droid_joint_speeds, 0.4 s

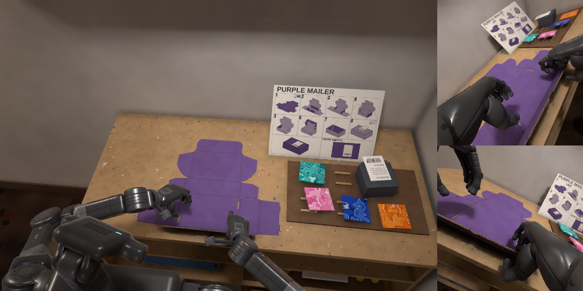R joints 5 59 -35 132 14 -52 68, 380 -203 35, 18 28 -94, 98 -1 18, 28, tips 16 17 107, 16 77 107, 6 43 74, -10 41 66, -21 39 60. L joints 54 25 -67 116 35 -72 50, 417 -41 106, 0 -19 -98, -85 52 -11, 40, tips 15 -19 124, 21 -74 125, 4 -74 125, -12 -75 122, -27 -77 109. Torso joints 320. Base. Camera -199 -300 1241, 62 11 -77, 12 -99 -5

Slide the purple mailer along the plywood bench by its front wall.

[0.00, 0.00, 0.00, 0.00, 0.00, 0.00, 0.00, 0.71, 0.000, 0.000, 0.000, 0.000, 0.000, 0.000, 0.000, 0.000, 0.000, 0.000, 0.000, 0.000, 0.000, 0.000, 0.000, -0.28, -0.09, -0.01, 0.31, -0.72, -0.45, 0.71, 0.58, 0.000, 0.000, 0.000, 0.000, 0.000, 0.000, 0.000, 0.000, 0.000, 0.000, 0.000, 0.000, 0.000, 0.000, 0.000, 0.000, 0.000, 0.000, 0.000]
